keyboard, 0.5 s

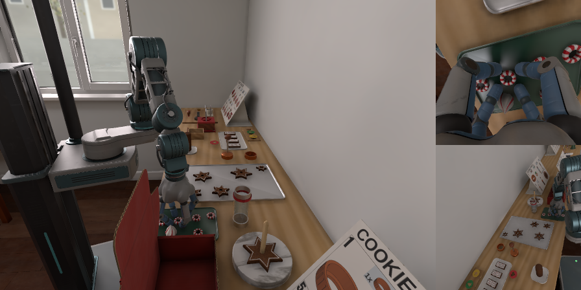R -119 518 559, 0 100 0, 57 0 -82, 36, tips 0 -27 158, 28 0 157, 0 28 158, -28 0 157. Base. Camera 540, 1 42 91, 100 -2 0

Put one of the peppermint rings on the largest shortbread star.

> f2 x11 thumb 0 5 0 index -5 0 0 middle 0 -5 0 ring 5 0 0
